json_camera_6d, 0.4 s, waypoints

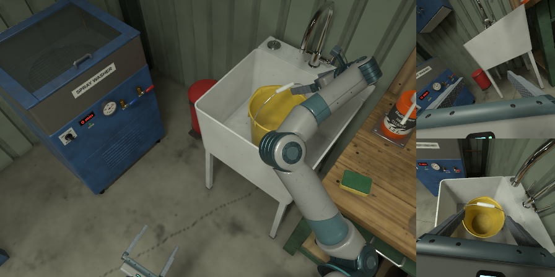R 363 -199 1133, -33 -3 94, 84 -46 28, 120. L -177 372 1153, 42 -65 64, 82 58 4, 128. Camera 1891, -3 -56 -83
{"right": {"position": [0.363, -0.199, 1.133], "rotation": [-0.426, -0.888, -0.176, 0.843, -0.460, 0.278], "gripper": 0.120}, "left": {"position": [-0.177, 0.372, 1.153], "rotation": [0.393, -0.501, -0.771, 0.816, 0.576, 0.042], "gripper": 0.128}}

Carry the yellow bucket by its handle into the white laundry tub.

{"right": {"position": [0.369, -0.199, 1.115], "rotation": [-0.427, -0.888, -0.172, 0.843, -0.459, 0.280], "gripper": 0.120}, "left": {"position": [-0.177, 0.372, 1.153], "rotation": [0.394, -0.501, -0.771, 0.816, 0.576, 0.043], "gripper": 0.128}}
